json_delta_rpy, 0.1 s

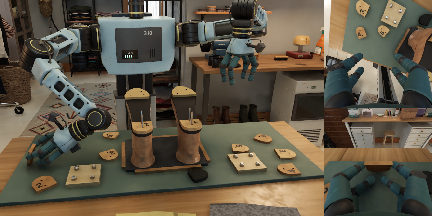R 481 -382 928, -6 -88 -47, -100 7 0, 52, tips 18 -33 131, 19 36 131, -19 14 128, -19 -14 127. L 470 275 1125, 0 0 -100, 28 -96 0, 66, tips 19 41 131, 19 -41 131, -19 -41 131, -19 41 131. Base. Camera 1301 -177 1383, -90 21 -37, 23 97 0

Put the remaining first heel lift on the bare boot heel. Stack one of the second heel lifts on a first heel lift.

{"right": {"grip": 0.52, "thumb": {"thumb_x": 0.0, "thumb_y": -2.2, "thumb_z": 0.0}, "index": {"index_x": 0.0, "index_y": 3.0, "index_z": 0.2}, "middle": {"middle_x": 0.0, "middle_y": 3.0, "middle_z": 1.0}, "ring": {"ring_x": 0.0, "ring_y": -3.0, "ring_z": 1.0}}}
